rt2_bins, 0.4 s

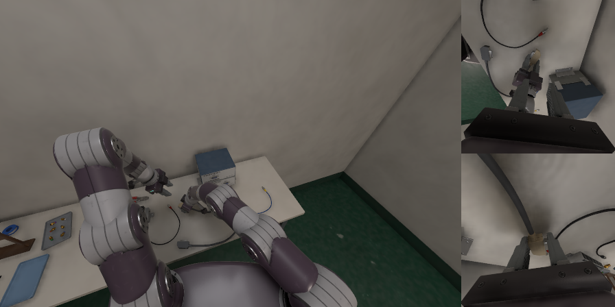R 470 265 42, 15 41 -90, -94 33 0, 36. L 453 307 245, 21 -24 -95, 98 9 20, 38. Base. Camera 26 5 891, 73 1 -69, 2 -100 0

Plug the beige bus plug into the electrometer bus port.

0 129 129 151 159 97 159 183 130 124 129 128 128 128 153 128 128 128
